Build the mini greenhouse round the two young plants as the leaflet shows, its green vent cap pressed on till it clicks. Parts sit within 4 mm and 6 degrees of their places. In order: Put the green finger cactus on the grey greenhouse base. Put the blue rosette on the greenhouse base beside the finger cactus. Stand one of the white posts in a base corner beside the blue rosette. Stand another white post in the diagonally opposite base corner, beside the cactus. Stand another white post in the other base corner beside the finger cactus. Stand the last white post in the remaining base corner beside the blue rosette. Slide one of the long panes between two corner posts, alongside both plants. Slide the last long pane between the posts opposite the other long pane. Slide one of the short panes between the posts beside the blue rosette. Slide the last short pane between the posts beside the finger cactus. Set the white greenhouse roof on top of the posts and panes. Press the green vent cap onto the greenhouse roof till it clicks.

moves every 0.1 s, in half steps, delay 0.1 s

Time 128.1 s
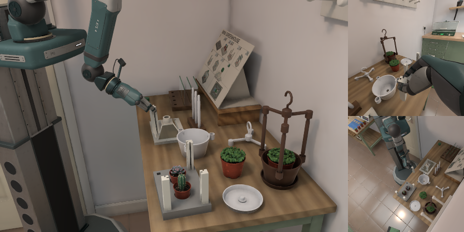C526 R472609491564571530542500409008t515531624i516561625m507545564e450490490

R464512397500532498500
R480524397500530500500
R506542405500522500500
R528554420500516498500t502505498
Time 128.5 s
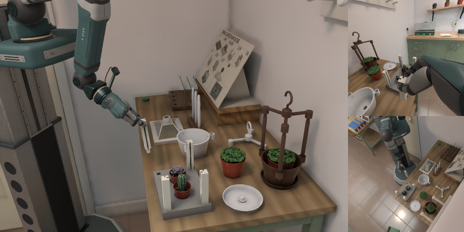C526 R468612472569570518525500403008t515531624i516561625m507545564e445493478

R538552443
R533540463
R519522480
R505508492
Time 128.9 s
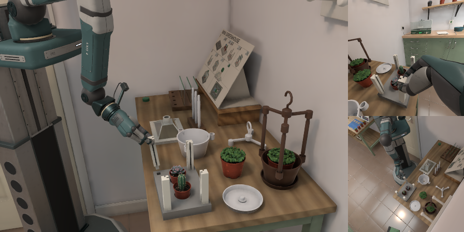C526 R475622462570570514520500402008t517531624i516561625m507545564e444501472

hold
hold
hold
hold
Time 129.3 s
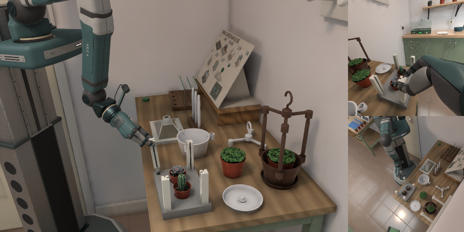C526 R476622461570570514520500402008t517531624i516561625m507545564e444502472

hold
R494502500493500493500t499505499
R490506501489500487500
R490510501
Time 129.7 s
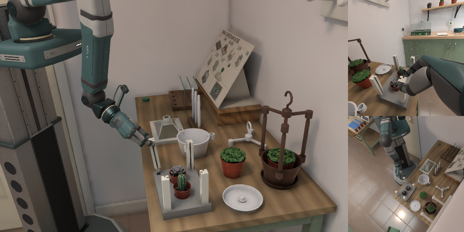C526 R475623461572568512520496402008t516531624i516561625m507545564e444503472

R496512500498500496500
R498510500
R500510500
R498510500500500500500
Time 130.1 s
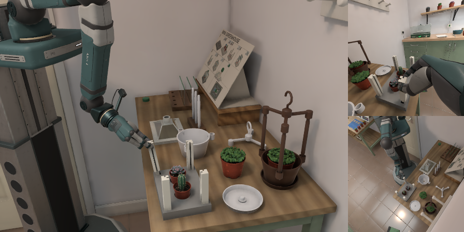C526 R474625461574566510519493402008t515530624i516561625m507545564e445509471

R500512500
R510514501502500496500
R522516504503500490500
R522516504501500490500
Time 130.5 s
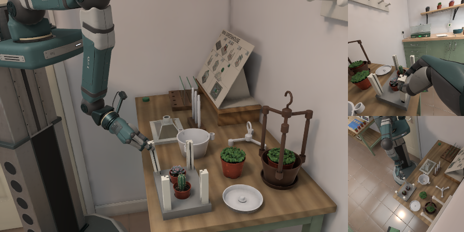C526 R475627461576564510519493402008t516530624i516561625m507545564e446511471

R514514503502500494500
R506510502
R502510500
R500506500500500500500
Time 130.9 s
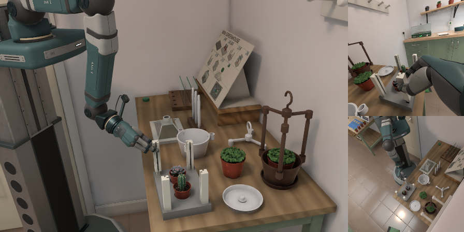C526 R478629462579561511519493402008t516530624i516561625m507545564e447515472

R500504500
hold
hold
R500492500
R500484500502500502500
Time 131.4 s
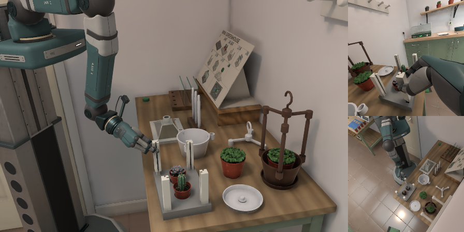C526 R478629462579561511519493402008t516530624i516561625m507545564e447516472

R502484498504502504500
R500490500506502504500
R502496500506502502500
hold
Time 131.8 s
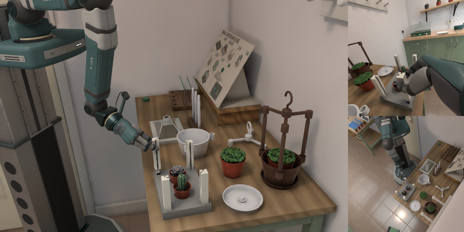C526 R478627462578562512518497402008t515530624i516561625m507545564e447512472

hold
hold
hold
hold
hold
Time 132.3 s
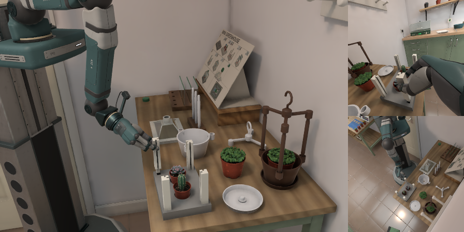C526 R478627462578562513518498402008t515530624i516561625m507545564e447511472

R496506500502502498500
R494512500504504496500
R496514500
R500512498502502498500
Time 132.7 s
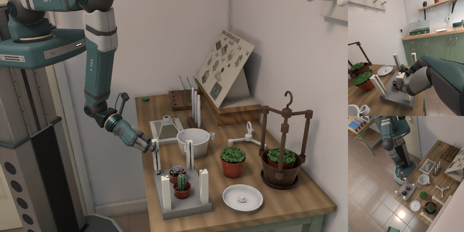C526 R478628462579560512516499401008t515530624i516561625m507545564e447513472

R500512500
R500512500t501505499
R502510500
R502512500
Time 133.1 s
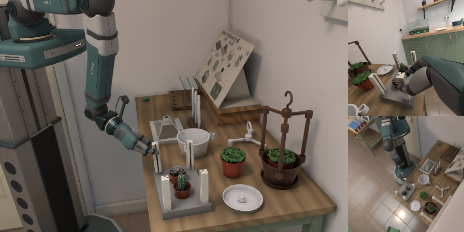C526 R478631462579560512516499401008t515530624i516561625m507545564e447516472

R500512500
R500510500500500498500
R500508500
R500506500500500500500
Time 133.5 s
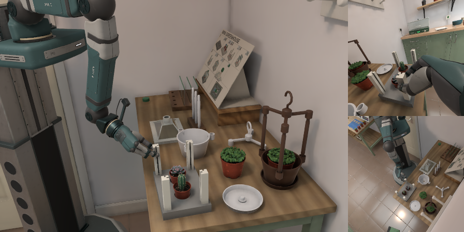C526 R478633462580559512516499401008t516530624i516561625m507545564e447519472

R500504500
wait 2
Rt500503499i500497499
Rt499500500i500499500
Rt500498500i500502500
Rt500496500i500504500
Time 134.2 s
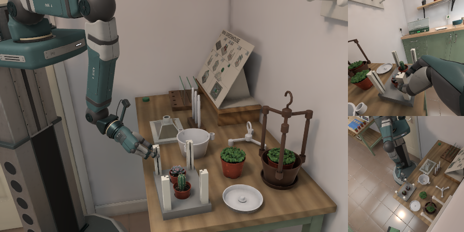C526 R478634462580559512516499401010t516529624i516562626m507545564e447519472

Rt500495500i500505500
Rt500497500i500505500m500499502
Rm500499505
Rm500499507
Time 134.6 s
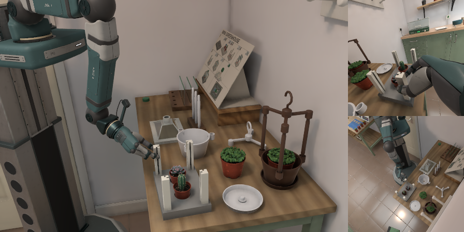C526 R478634462580559512516499401016t516525624i516567625m507544565e447519472

Rm499500506
Ri499501500m499500505
Rm500500502
Rm500500502
hold
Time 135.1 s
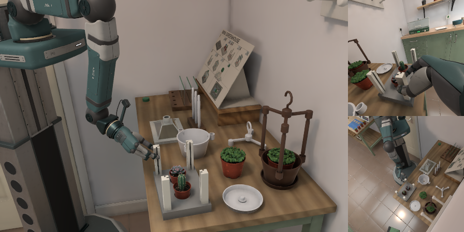C526 R478634462580559512516499401016t516525624i515569626m506544573e447519472

R500488500
R500464500
R500448500
R500444500
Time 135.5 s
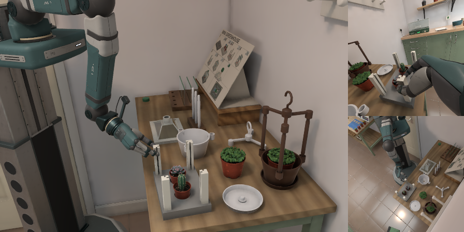C526 R478629462580559512516499401016t516525624i515569626m506544574e447516472

R500458500
hold
hold
R500500502
